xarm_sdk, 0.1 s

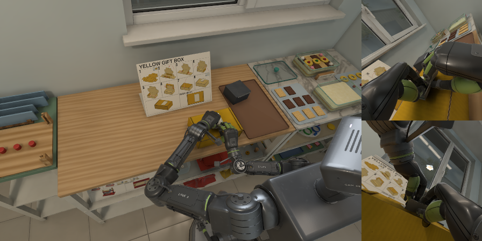R 480 26 96, 93 -1 -38, 38 -9 92, 0, tips 13 39 125, 21 51 124, 4 54 125, -12 53 121, -27 51 110. L 512 37 89, 28 -39 -88, -51 72 -48, 0, tips 13 -47 121, 19 -51 125, 5 -50 125, -12 -51 122, -27 -53 109. Base. Camera -2 466 980, 53 -24 -82, -31 -95 7
right.set_servo_cartesian([479.6, 26.2, 95.5, 112.4, -4.4, 87.7])
right.set_gripper_position(0)
right.move_thumb(13.1, 38.7, 124.5)
right.move_index(20.7, 50.6, 124.4)
right.move_middle(3.8, 54.4, 124.6)
right.move_ring(-12.3, 53.0, 121.2)
right.move_little(-27.1, 50.8, 109.7)
left.set_servo_cartesian([511.6, 36.6, 88.8, -151.6, -0.1, -144.5])
left.set_gripper_position(0)
left.move_thumb(13.1, -47.3, 120.8)
left.move_index(19.4, -51.3, 125.5)
left.move_middle(4.5, -49.9, 124.6)
left.move_ring(-12.4, -51.0, 122.0)
left.move_little(-27.1, -52.6, 109.3)
base.move(0.0, 0.0, 0.0)

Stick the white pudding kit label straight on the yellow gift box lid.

right.set_servo_cartesian([480.1, 25.9, 95.4, 112.4, -4.3, 87.7])
right.move_thumb(15.5, 44.2, 123.0)
right.move_index(20.7, 49.2, 123.5)
right.move_middle(3.9, 52.4, 123.6)
right.move_ring(-12.3, 52.9, 121.2)
right.move_little(-27.2, 51.2, 109.7)
left.set_servo_cartesian([511.7, 36.7, 85.0, -152.0, -0.2, -144.5])
left.move_thumb(19.5, -77.3, 102.8)
left.move_index(19.2, -29.4, 114.5)
left.move_middle(4.6, -39.7, 119.7)
left.move_ring(-12.4, -51.4, 122.0)
left.move_little(-27.1, -53.3, 109.3)
